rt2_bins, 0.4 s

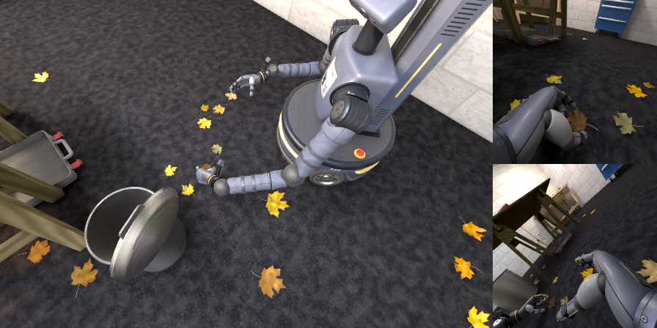R 492 -144 195, 24 96 -15, 97 -25 -5, 96, tips 15 -12 123, 21 106 124, 4 106 125, -13 107 122, -28 104 102. L 597 267 41, 6 -71 -71, -100 -5 -3, 35, tips 15 -12 124, 15 -81 125, 6 -44 74, -10 -40 66, -22 -39 60. Camera 350 771 1079, 4 -47 -88, -99 -16 3

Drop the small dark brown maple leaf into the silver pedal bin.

0 128 128 128 128 128 128 0 128 128 128 128 128 128 128 128 128 128 128 128 128 128 128 130 123 113 128 128 128 161 128 128 128 128 128 128 128 128 128 128 128 128 128 128 128
